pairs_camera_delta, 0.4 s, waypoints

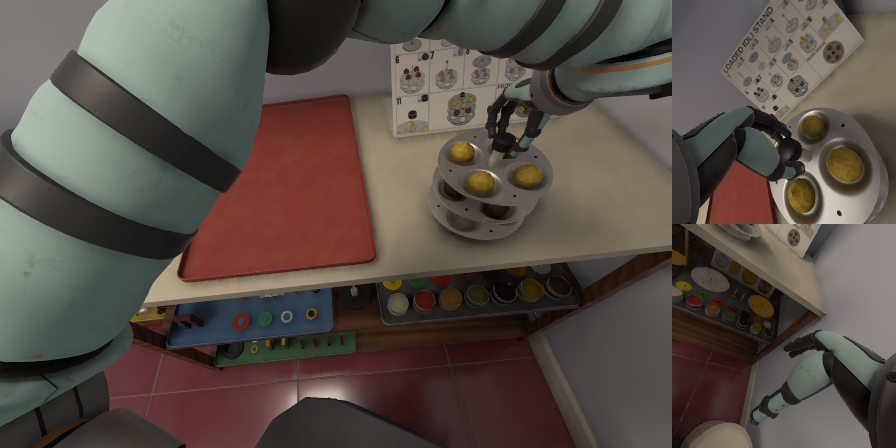R 485 270 279, 0 62 79, 38 -73 57, 81, tips 13 -10 103, 18 89 104, 3 90 105. L 259 -127 426, 9 58 81, 16 80 -58, 36, tips 13 -15 104, 20 -63 105, 5 -64 105. Base. Head 22 41. Camera 473, -9 -58 -81

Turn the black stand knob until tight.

R: position x=+0 y=+0 z=+0 | L: position x=-1 y=+0 z=+0 rotation rx=+0.0 ry=-0.1 rz=+0.0 grip=-12 thumb thumb_x=+0 thumb_y=-5 thumb_z=+0 index index_x=+0 index_y=+7 index_z=+0 middle middle_x=+0 middle_y=+7 middle_z=+0 | base forward=+0 left=+0 turn_left=+0.0
